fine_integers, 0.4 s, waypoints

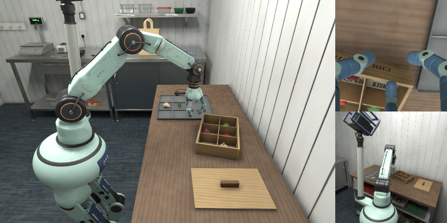R 535 211 101, 1 -2 -100, 48 88 -1, 50, tips 0 -33 147, 29 17 147, -28 17 147. Base. Camera 410 -804 673, -1 87 -49, 100 1 -1
53522,21131,10122,7772,30279,-197,5047,0,-3332,14675,2891,1664,14716,-2849,1669,14657,0,0,0

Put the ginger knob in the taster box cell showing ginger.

46018,33460,10093,3672,31105,-168,5063,0,-3362,14670,2845,1616,14716,-2921,1608,14650,2,7,-1
